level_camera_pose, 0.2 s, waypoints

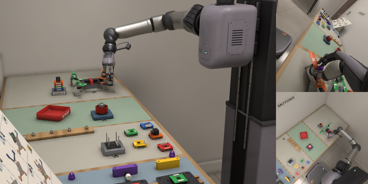R -127 450 1612, 1 100 1, -14 1 -99, 18, tips 14 24 105, 21 55 105, 5 54 105, -9 35 49. Base. Camera 523, 0 31 95, 100 1 0
R468612653501600501486501401018t500500500i500500500m500500500r500500500 B500500500

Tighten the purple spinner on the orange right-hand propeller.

R468612653500600500543500410018i500499500m500501500r500499501
